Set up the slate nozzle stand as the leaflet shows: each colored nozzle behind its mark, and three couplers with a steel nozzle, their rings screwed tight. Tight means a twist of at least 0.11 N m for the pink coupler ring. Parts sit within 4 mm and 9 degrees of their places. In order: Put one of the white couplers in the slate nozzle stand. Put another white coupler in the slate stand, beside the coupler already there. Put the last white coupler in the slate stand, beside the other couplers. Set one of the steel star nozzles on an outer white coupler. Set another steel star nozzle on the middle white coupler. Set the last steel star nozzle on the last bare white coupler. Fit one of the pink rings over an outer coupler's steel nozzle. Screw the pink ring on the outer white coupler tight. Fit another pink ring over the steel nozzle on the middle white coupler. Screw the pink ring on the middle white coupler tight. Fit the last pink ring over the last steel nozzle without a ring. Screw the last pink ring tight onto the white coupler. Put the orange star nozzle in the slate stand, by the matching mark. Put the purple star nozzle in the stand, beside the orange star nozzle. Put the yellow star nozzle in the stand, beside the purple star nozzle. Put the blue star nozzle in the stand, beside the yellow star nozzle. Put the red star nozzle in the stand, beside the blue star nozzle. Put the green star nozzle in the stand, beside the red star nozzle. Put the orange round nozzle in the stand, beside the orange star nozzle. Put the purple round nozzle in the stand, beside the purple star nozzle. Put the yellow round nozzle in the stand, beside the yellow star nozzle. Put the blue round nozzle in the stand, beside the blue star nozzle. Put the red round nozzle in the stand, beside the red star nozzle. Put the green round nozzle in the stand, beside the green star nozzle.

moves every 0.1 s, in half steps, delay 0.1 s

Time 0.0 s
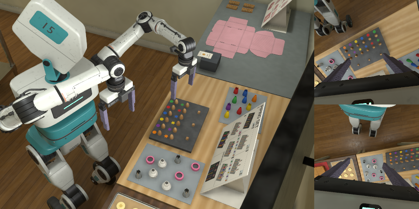C546 R461726452500600500567500574128e397671414 L531750521500600500567500574128e487689581

hold
B500500502
B500500507
B500500515
B500500523
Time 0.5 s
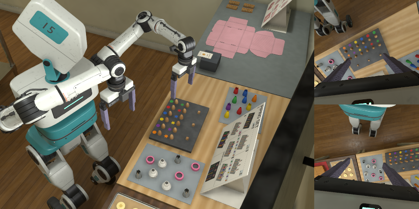C546 R462726453500600500566500575128e398671414 L531750523500600500566500575128e486689582

L499500502 B500500530
B500500536
B500500543
R501500503 L499500502 B500500549
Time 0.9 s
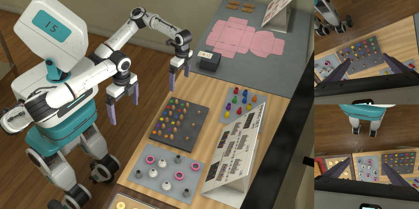C546 R466726460500600500560500580128e406671416 L529750535500600500559500580128e478690591

B500500554
B500500560
B500500565
B500500569
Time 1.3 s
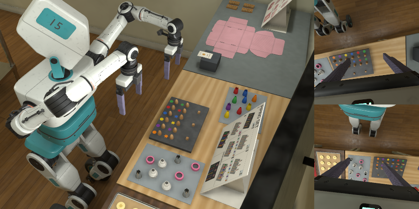C546 R472726477500600500543500590128e420671421 L519750563500600500543500590128e462690606

L499500502 B500500572
B500500576
B500500578
B500500580
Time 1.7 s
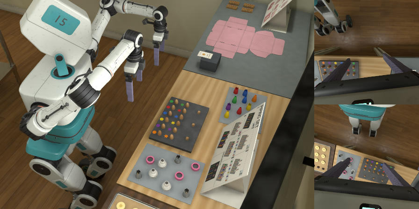C546 R475726498500600500521500598128e437671432 L501750593500600500521500598128e436690621

B500500581
B500500581
B500500580
B500500579
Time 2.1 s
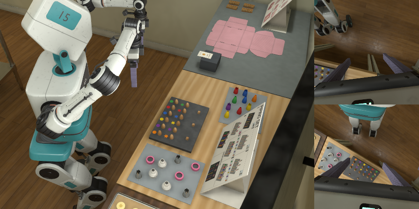C546 R473726522500600500496500600128e452671448 L474750620500600500496500600128e404690631

L500500500 B500500578
B500500576
B500500573
B500500569
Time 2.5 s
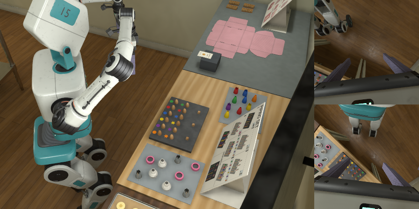C546 R465726543500600500472500596128e463671466 L443750639500600500472500596128e372690632

B500500565
B500500560
B500500555
B500500549
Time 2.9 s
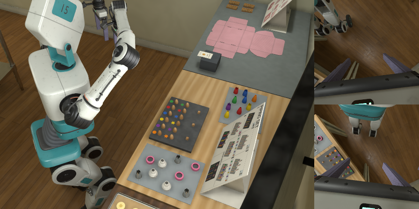C546 R455726559500600500454500589128e469671484 L415750648500600500454500589128e345690628

L503500499 B500500543
B500500536
B500500529
B500500523
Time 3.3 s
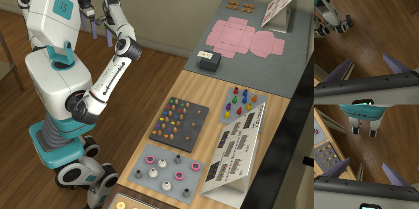C546 R448726567500600500443500582128e470671496 L396750651500600500443500582128e329690621

R501500498 B500500516
R503500499 L502500501 B500500508
B503500502
B512500500
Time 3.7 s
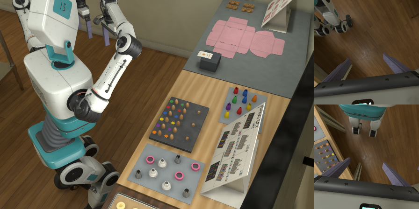C546 R445726570500600500440500580128e470671500 L390750652500600500439500580128e323690619

B524500500
B537500500
B547500500
B555500500
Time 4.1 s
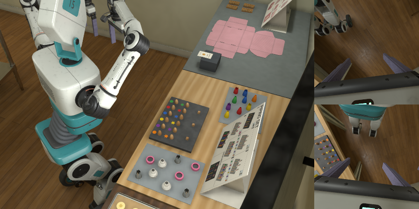C546 R453726576500600501440500580128e478671506 L398750657500600500440500580128e331690625

B559500500
B561500500
B561500500
B557500500
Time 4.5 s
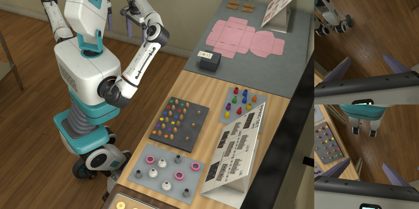C546 R476726594500600500440500580128e499671522 L422750675500600500440500580128e351690640

B551500500
B542500501
B532500501
B520500500
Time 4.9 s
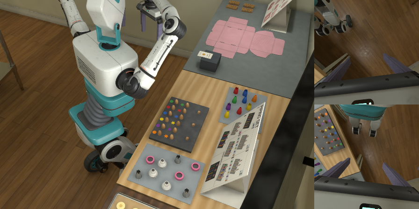C546 R494726607500600500440500580128e518671536 L439750689499600500439500580128e370689654

hold
R497498497 B500500500
B500500500
B502500500
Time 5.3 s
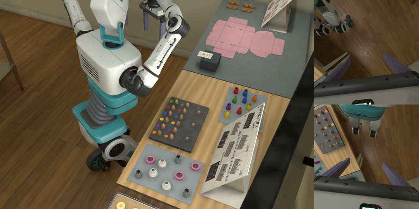C546 R496726609500600500440500580128e522671539 L441750690500600500439500580128e374689657

B504500500
B505500500
B506500500
B506500500
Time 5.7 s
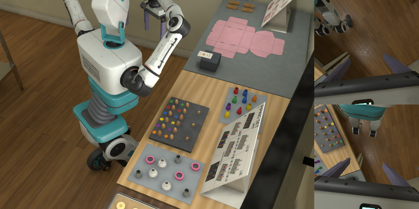C546 R497726609500600500440500580128e523671540 L442750691500600500439500580128e375689658

B507500500
B507500500
B508500500
B508500500
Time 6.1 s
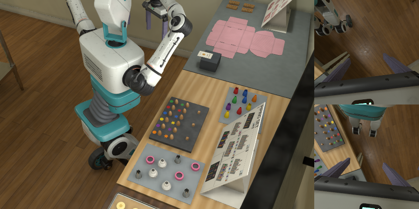C546 R500726611500600500440500580128e525671541 L445750693500600500439500580128e377689660

B509500500
B509500500
B510500500
B510500500
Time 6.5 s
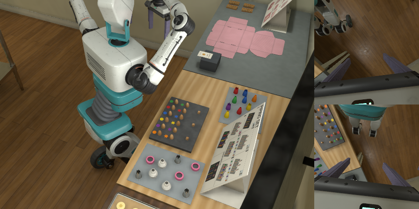C546 R503726614500600500440500580128e528671544 L448750696500600500439500580128e380689662

B510500500
B510500500
B511500500
B511500500
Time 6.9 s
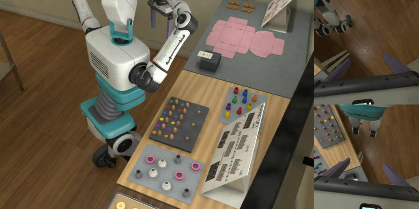C546 R507726617500600500440500580128e532671547 L452750698500600500439500580128e384689665

B510500500
B510500500
B510500500
B510500500
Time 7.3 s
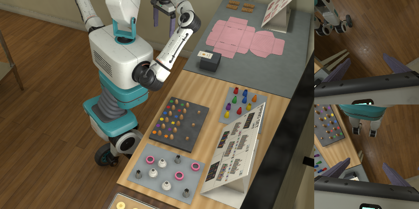C546 R510726619500600500440500580128e536671549 L455750701500600500439500580128e388689668

B509500500
B508500500
B508500500
B508500500
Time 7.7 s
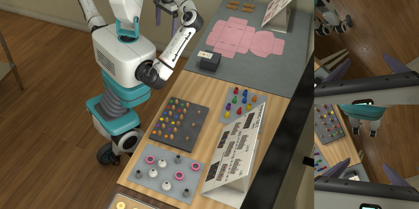C546 R513726622500600500440500580128e539671552 L459750704500600500439500580128e391689670

B507500500
B506500500
B505500500
B505500500
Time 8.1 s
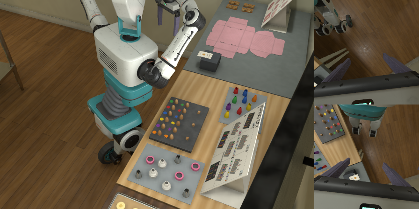C546 R516726624500600500440500580128e541671554 L461750705500600500439500580128e394689672

B504500500
B503500500
hold
hold
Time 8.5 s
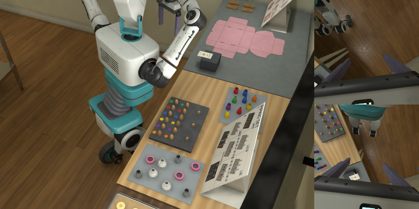C546 R517726625500600500440500580128e543671555 L462750706500600500439500580128e395689673

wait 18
B500500498
B500500493
B500500484
B499500475
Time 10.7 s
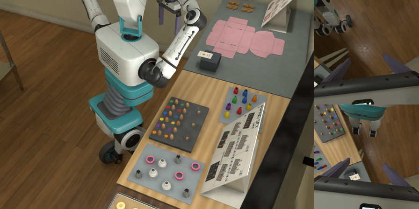C546 R518726624500600500440500580128e543671554 L464750706500600500440500580128e396689674

L503500499 B499500467
R501500498 B499500459
L502500501 B499500451
B499500445
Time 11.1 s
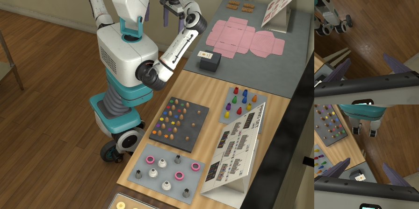C546 R524726617500600500449500586128e542671545 L478750704500600500448500586128e408689679

B499500439
B499500433
L503500499 B499500429
R501500498 B499500426
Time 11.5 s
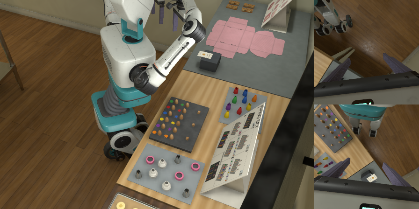C546 R534726603500600500466500594128e538671528 L506750697500600500465500594128e432689685

B498500423
B498500421
B499500420
B499501421
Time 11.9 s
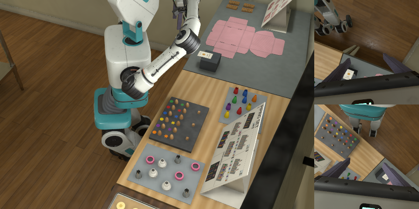C546 R542726582500600500489500599128e529671509 L537750680500600500489500599128e463689686

B498500422
B498500425
B499500428
B499500432
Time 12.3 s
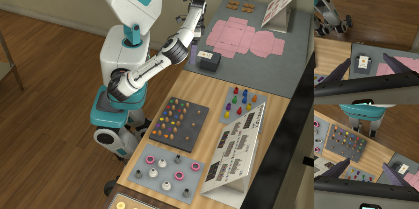C546 R545726559500600500513499599128e514671492 L564750656500600501513500599128e494689680

B499500437
B499500443
B499500449
L499500502 B499500456
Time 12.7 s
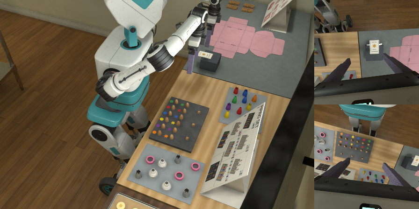C546 R544726543500600500531499595128e500671481 L580750634500600501530499595128e517689669

B499500464
L499500502 B499500473
R501500503 L499500502 B500500481
B500500489
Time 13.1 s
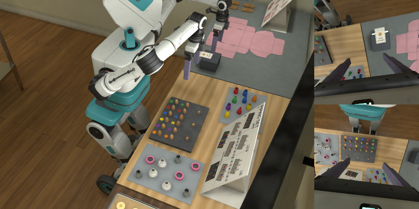C546 R541726530500600500543499590128e491671476 L589750617500600501543500590128e529689661

L499500502
L499500502
hold
hold
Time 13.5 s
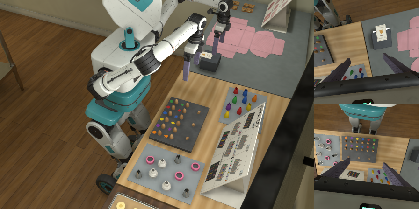C546 R541726529500600500545500589128e489671475 L590750614500600500545500589128e531689660

hold
hold
R493506483500500500460
R484512461500498500460
R473520436500496500460
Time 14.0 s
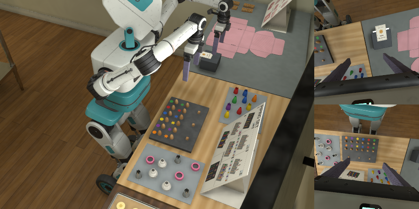C546 R540726528500600500545500589128e489671474 L590750615500600500545500589128e531689660

R467528419499494502500
R463532411499490502500e459516418
R461534410499488502460e452518420
R463536411499488502468e450526424
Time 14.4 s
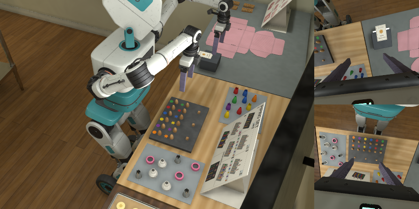C546 R533732511500600500540500592089e481674457 L590750614500600500545500589128e531689660

R463538411499490502500e451532428
R463540411499490502500e447536433
R464544414497488501500e445538439
R464548414497488501500e445540445
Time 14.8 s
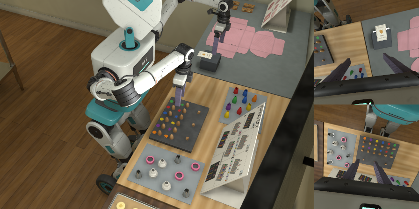C546 R525741491500600501532499595057e469681440 L590750614500600500545500589128e531690660

R465548416500488500500e442544448
R467552419500488500500e440546454
R467556419497488501500
R469564424497488501500
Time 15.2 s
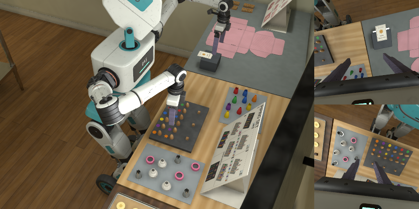C546 R517752472501600501523499597057e456691428 L590750614500600500545500589128e531690660

R472568429499488502500
R472574435500490500500
R475580443498490499500e453540484
R480584453497492501500
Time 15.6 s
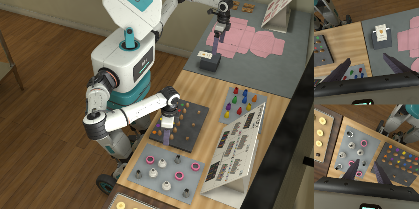C546 R510768456500600501514499599057e443703421 L590750614500600500545500589128e531690660

R486584466
R492572480
R495552490
R499532496
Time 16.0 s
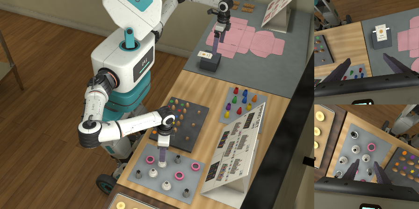C546 R507786448499600500510500599057e438711420 L590750614500600500545500589128e531690660

R501518498501500498500
R500508500
hold
hold
